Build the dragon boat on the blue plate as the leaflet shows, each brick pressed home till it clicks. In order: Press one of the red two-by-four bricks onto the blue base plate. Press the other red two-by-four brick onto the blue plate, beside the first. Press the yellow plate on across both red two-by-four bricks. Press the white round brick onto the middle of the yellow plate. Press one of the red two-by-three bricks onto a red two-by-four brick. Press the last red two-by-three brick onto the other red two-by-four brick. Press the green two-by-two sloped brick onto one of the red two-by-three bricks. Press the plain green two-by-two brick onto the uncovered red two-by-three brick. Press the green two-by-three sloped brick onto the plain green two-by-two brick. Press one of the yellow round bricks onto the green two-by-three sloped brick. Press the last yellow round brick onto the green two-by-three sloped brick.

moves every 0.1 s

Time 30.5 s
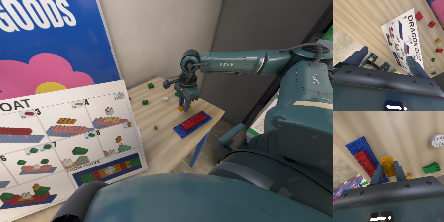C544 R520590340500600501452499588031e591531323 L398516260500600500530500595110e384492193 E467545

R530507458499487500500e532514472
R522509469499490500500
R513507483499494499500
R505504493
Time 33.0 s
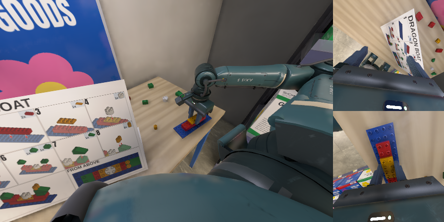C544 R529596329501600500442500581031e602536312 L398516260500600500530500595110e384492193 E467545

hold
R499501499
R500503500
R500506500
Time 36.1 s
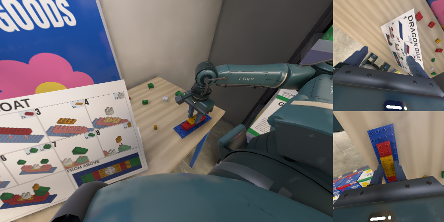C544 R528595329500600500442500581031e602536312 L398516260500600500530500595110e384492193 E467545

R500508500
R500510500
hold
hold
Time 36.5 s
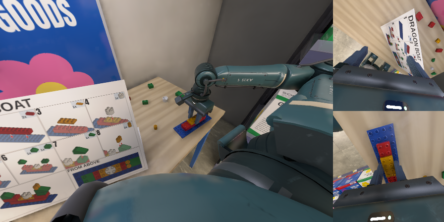C544 R528595329500600501442499581031e602536313 L398516260500600500530500595110e384493194 E467545

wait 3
R500509500
R500511500
R500512500
R500513500
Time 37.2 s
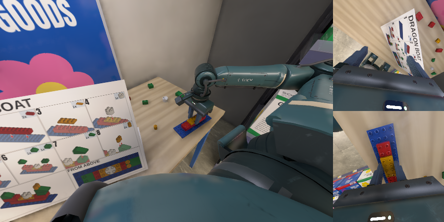C544 R528596329500600501442499581031e602536313 L398516260500600500530500595110e384493194 E467545

hold
hold
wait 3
R500506500
R500501500499500500513
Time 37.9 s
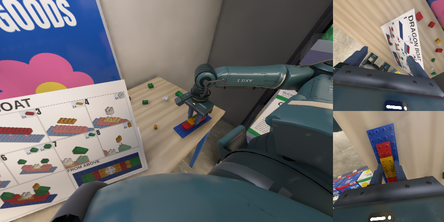C544 R528596329500600501442499581031e602536313 L398516260500600500530500595110e384492193 E467545

hold
R500500500
hold
R500497500
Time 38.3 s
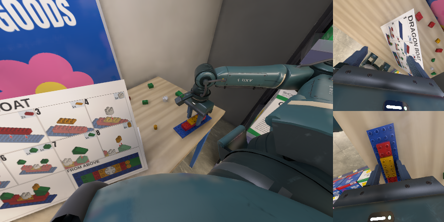C544 R529596329500600500442500581044e602536313 L398516260500600500530500595110e384492193 E467545

R497487504
R493477509500501500506
R483474522500502500500
R473476536500503500500e470480526
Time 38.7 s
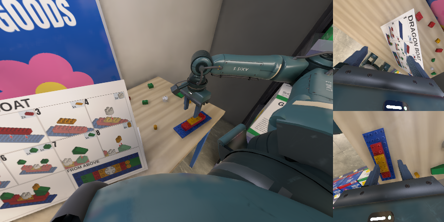C544 R523587336500600500443500582050e598534316 L398516260499600500530500595110e384492193 E467545

R466484545500504500500
R463493548500504500500
R463501548500504500500
R464506548501504500500
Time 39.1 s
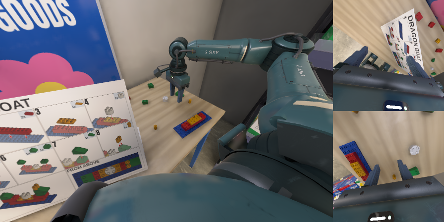C544 R508584357500600499449501586050e580526329 L398516260499600500530500595110e384492193 E467545

R465511547501504500500e453496520
R468517544501504500500e455499516
R478521531e469506510
R488522517
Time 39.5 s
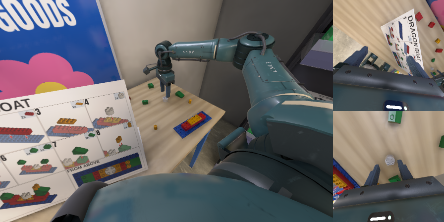C544 R496591373501600500453501588050e562527336 L398516260499600500530500595110e384492193 E467545

R496514507
hold
R500501500
R500501500500501501500
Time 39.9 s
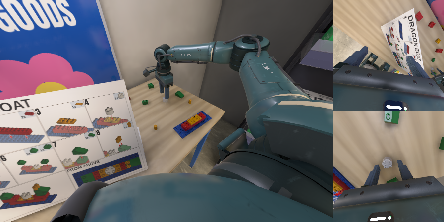C544 R495593374500600500453500588050e560528337 L398516260499600500530500595110e384492193 E467545

hold
R500500500500500500500
hold
R500500500
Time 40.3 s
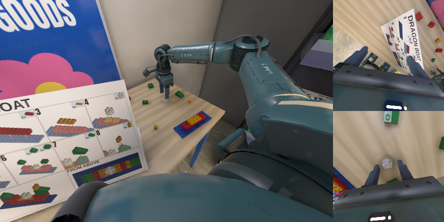C544 R495593374500600500453500588050e560528337 L398516260500600500530500595110e384492193 E467545

R501502500500500500496
R501509498500502500500
R500518497500504500500
R500522498
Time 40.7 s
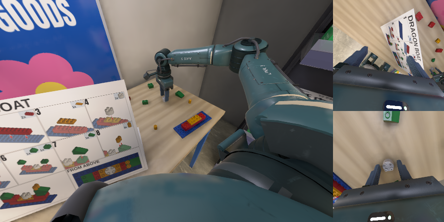C544 R495598373500600500456500590046e560530337 L398516260500600500530500595110e384492193 E467545

R500520499500501500500
R501512500
hold
hold
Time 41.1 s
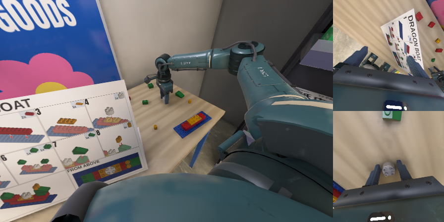C544 R495602373500600500457500590046e560532337 L398516260500600500530500595110e384492193 E467545

R500502500500500500460
R500502500500500500460
R500502501500500500460
R500502501500500500465
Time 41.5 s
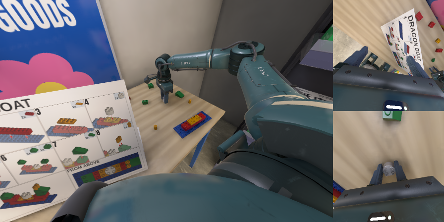C544 R495602373500600500456500590031e560532337 L398516260499600500530500595110e384493193 E467545

hold
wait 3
R509497489500499500500
R519492476500498500500
R529485463500496500500
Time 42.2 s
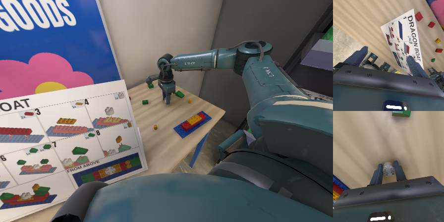C544 R499601368500600500455500589031e566531335 L398516260500600500530500595110e384492193 E467545

R535482454500495500500e546492481
R538481450500494499500
R539481449499494499500
R539484450499494500500
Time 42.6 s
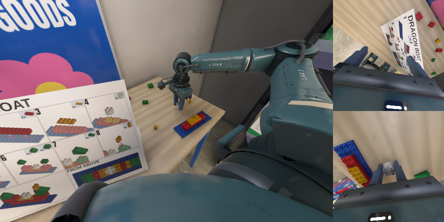C544 R515593347500600501448499585031e587530325 L398516260500600500530500595110e384492193 E467545

R537489451499494500500
R529499461499496499500
R520507474499497499500
R510507487
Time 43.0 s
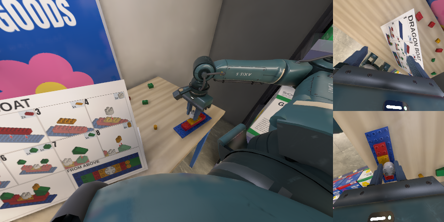C544 R527592330500600501442499581031e601535313 L398516260500600500530500595110e384492193 E467545

hold
R500500500
hold
R500500500
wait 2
R501500500
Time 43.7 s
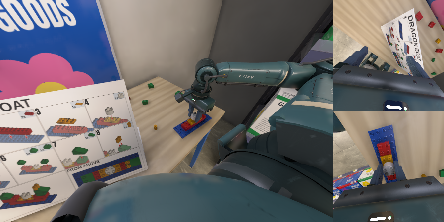C544 R528592329500600500442500581031e602536313 L398516260500600500530500595110e384492193 E467545

R501501500
R501502500
R501504500
R500507500
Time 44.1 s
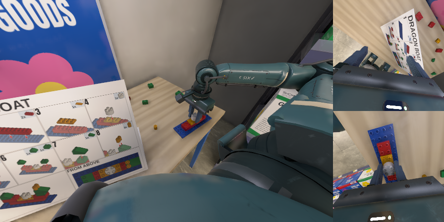C544 R529594329500600500442500581031e602536312 L398516260500600500530500595110e384492193 E467545

R500509500
R500508500
hold
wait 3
R500503500
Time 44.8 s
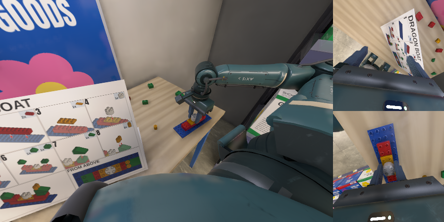C544 R529594329500600501442500581031e602536313 L398516260500600500530500595110e384493193 E467545

R500501500500500500513
R500500500
hold
hold
